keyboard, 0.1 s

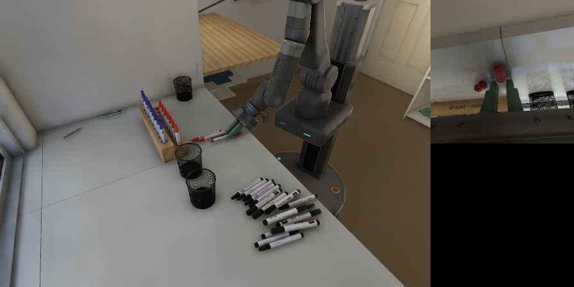R 27 666 830, -70 67 -27, 36 0 -93, 12. Base. Camera 1503, -3 65 76, 100 4 0

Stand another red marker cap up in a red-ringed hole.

> r3 x12
